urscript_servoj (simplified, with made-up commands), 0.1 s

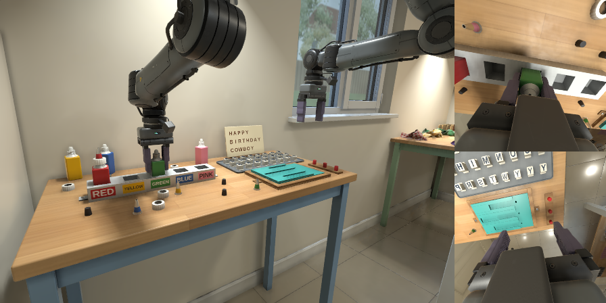R joints -38 -1 1 131 -2 -94 0, 219 -250 205, 0 0 -100, 0 -100 0, 94. L joints -12 7 9 90 -39 -76 30, 331 304 62, 0 0 -100, 0 -100 0, 43. Torso joints 717. Base. Camera -357 476 269, 83 -51 -22, -52 -85 2
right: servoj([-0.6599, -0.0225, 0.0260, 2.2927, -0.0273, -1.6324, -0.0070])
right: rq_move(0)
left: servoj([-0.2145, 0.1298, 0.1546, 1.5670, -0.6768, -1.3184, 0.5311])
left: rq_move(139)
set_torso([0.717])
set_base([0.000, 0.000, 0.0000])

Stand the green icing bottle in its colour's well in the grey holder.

left: servoj([-0.2152, 0.1303, 0.1540, 1.5665, -0.6762, -1.3170, 0.5309])
left: rq_move(109)
